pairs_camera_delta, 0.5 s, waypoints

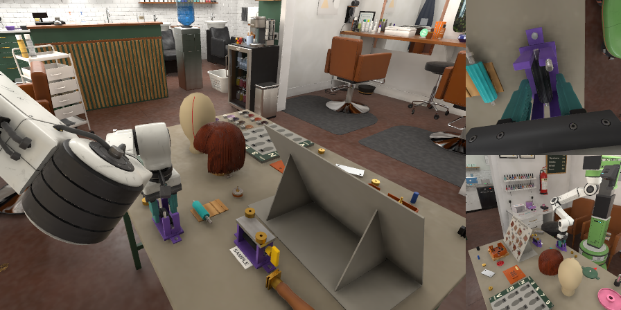R -186 159 755, 0 87 49, -83 26 -48, 40. Base. Camera 550, 1 -87 -49

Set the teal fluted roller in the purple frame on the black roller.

position x=+33 y=-72 z=-22
